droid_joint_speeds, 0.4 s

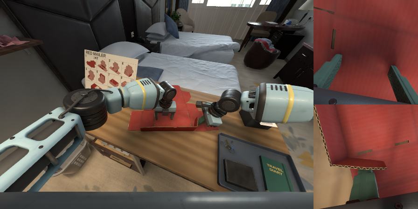R joints 123 51 -120 107 90 -49 -37, 501 -231 45, 14 25 -96, 99 -1 15, 0. L joints 106 -4 -101 55 88 -76 61, 557 -44 15, 1 0 -100, 1 -100 0, 80. Torso joints 421. Base. Head 0 47. Camera 183 0 529, 68 0 -73, 0 -100 0

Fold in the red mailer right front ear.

[-0.03, -0.36, 0.07, -0.28, 0.47, -0.22, -0.11, 1.00, 0.00, 0.00, 0.00, 0.01, 0.00, 0.00, 0.01, 0.27, -0.001, 0.000, 0.000, 0.000, 0.00, 0.00]
